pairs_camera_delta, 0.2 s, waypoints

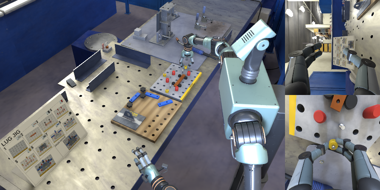R 330 -220 2077, 1 74 68, -99 -7 10, 14, tips 0 -16 145, 12 16 146, -12 15 146. L -27 274 1229, -57 -55 61, -2 75 66, 55, tips 0 37 145, 12 -35 146, -12 -35 146. Base. Camera 1283, -3 -74 -67

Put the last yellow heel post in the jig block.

R: position x=+1 y=+4 z=+3 rotation rx=+0.4 ry=+0.0 rz=+0.0 grip=-14 thumb thumb_x=+0 thumb_y=+12 thumb_z=-5 index index_x=+0 index_y=-9 index_z=-3 middle middle_x=+0 middle_y=-11 middle_z=-4 | L: position x=+0 y=+0 z=+0 grip=+1 index index_x=+0 index_y=+0 index_z=+0 middle middle_x=+0 middle_y=+0 middle_z=+0 | base forward=+0 left=+0 turn_left=+0.0
